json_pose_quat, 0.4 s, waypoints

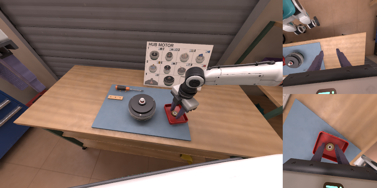R 390 -242 30, 0 0 -100, -97 -23 0, 44. L 420 320 291, 0 0 -100, 27 96 0, 56. Base. Head -8 49. Camera 147 -11 510, 65 -9 -75, -14 -99 0
{"right": {"position": [0.390, -0.242, 0.030], "rotation": [0.000, -0.783, 0.622, 0.000], "gripper": 0.044}, "left": {"position": [0.420, 0.320, 0.291], "rotation": [0.001, 0.136, 0.991, 0.002], "gripper": 0.056}, "base": [0.000, 0.000, 0.000], "head": [-0.143, 0.855]}

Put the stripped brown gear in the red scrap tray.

{"right": {"position": [0.390, -0.242, 0.042], "rotation": [0.000, -0.783, 0.622, 0.001], "gripper": 0.048}, "left": {"position": [0.420, 0.320, 0.292]}, "base": [-0.001, 0.000, 0.000]}
